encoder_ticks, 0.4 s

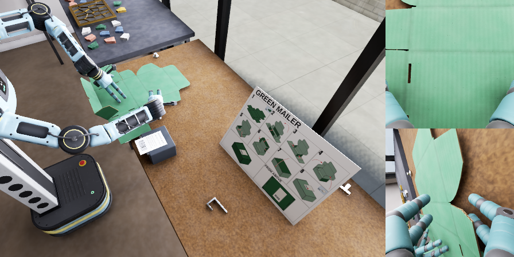R joints 52 31 -47 52 102 -62 107, 644 -167 828, 29 73 -61, -23 -57 -79, 57, tips 19 -37 131, 19 36 131, -19 37 132, -19 -37 131. L joints 87 23 -113 100 -127 64 1, 514 54 795, 44 0 -90, 0 -100 0, 112, tips 18 95 113, 19 -94 113, -19 -94 113, -19 94 113. Torso joints 654. Base. Camera 398 -933 1629, 31 53 -79, 86 -51 -1
2644,2400,1513,2638,3208,1340,3268,57,19,-37,131,19,36,131,-19,37,132,-19,-37,131,3038,2314,762,3186,608,2781,2061,112,18,95,113,19,-94,113,-19,-94,113,-19,94,113,654,0,0,2048

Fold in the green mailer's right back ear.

2641,2411,1501,2670,3190,1359,3268,58,19,-38,131,19,37,131,-19,37,131,-19,-37,131,3005,2301,751,3147,588,2752,2061,112,18,94,113,19,-95,113,-19,-95,113,-19,94,113,653,0,0,2048
